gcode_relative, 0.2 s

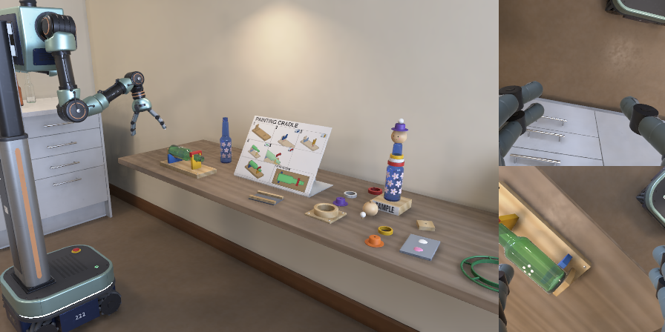R 399 -289 210, 14 -14 -98, -69 69 -20, 126, tips 0 -75 145, 12 74 147, -12 74 147. L 335 436 201, 0 0 -100, -99 -15 0, 73, tips 0 46 145, 12 -45 147, -12 -45 147. Base. Camera -605 -1919 605, 69 66 -30, 69 -72 0

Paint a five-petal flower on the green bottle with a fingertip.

M2
